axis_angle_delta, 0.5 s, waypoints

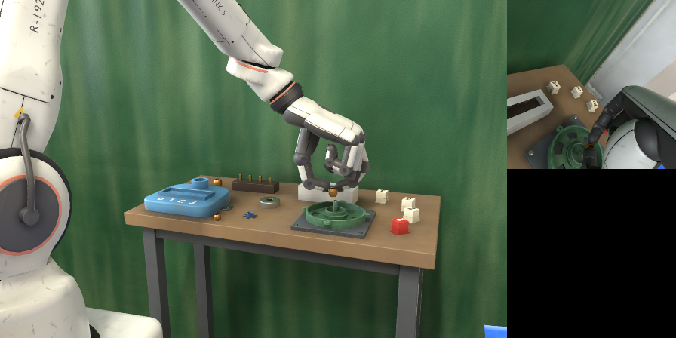R 570 -273 60, 2 -5 -100, 23 -97 5, 2, tips 25 48 155, 26 79 158, 9 64 89, -14 61 79, -31 60 72. Camera -265 -370 315, 93 29 -24, 29 -96 -3

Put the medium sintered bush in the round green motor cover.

position: 0.1 -0.2 -0.5; rotation: 0.65 0.76 0.00 0.2; gripper: 0.0; thumb: 0.1 0.9 -0.4; index: 0.1 -0.9 -0.5; middle: 0.0 0.0 0.0; ring: 0.0 0.0 0.0; little: 0.1 0.0 0.0
